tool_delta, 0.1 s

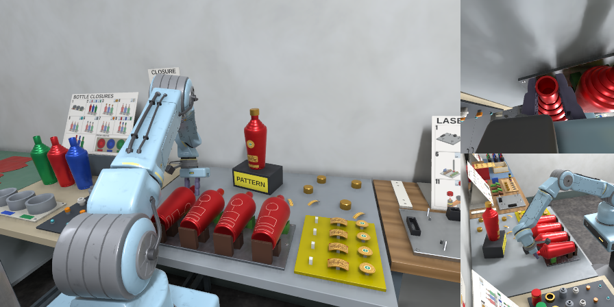R -183 456 890, -4 93 -37, 93 -10 -36, 27. Base. Camera 500, -3 34 94, 100 8 0

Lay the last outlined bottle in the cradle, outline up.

R501501503473504510473 B500500500
